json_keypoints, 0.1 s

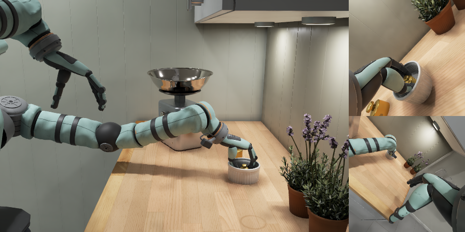R 402 -49 261, 0 0 -100, 100 0 0, 81, tips 13 -10 103, 18 89 104, 3 90 105. L 801 160 29, 21 2 -98, -98 -7 -21, 18, tips 13 -23 104, 18 -54 105, 4 -54 105. Camera 613 -750 413, -1 97 -24, 100 1 0
{"right": {"points": [402.5, -48.9, 380.5, 351.9, -49.0, 260.6, 452.5, -48.8, 260.4], "thumb": [12.6, -10.3, 103.3], "index": [17.8, 89.0, 104.3], "middle": [3.4, 89.6, 105.3]}, "left": {"points": [775.5, 157.2, 146.3, 782.3, 158.6, 25.0, 819.0, 161.1, 32.9], "thumb": [12.7, -23.4, 104.5], "index": [17.6, -53.6, 105.2], "middle": [3.6, -53.6, 104.9]}}

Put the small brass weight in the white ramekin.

{"right": {"points": [402.5, -49.1, 380.4, 351.8, -49.2, 260.5, 452.4, -49.0, 260.3]}, "left": {"points": [775.5, 157.2, 146.8, 789.6, 159.1, 27.1, 811.6, 160.6, 31.9], "thumb": [13.7, -36.4, 101.5], "index": [17.6, -45.6, 103.2], "middle": [3.6, -49.6, 103.9]}}
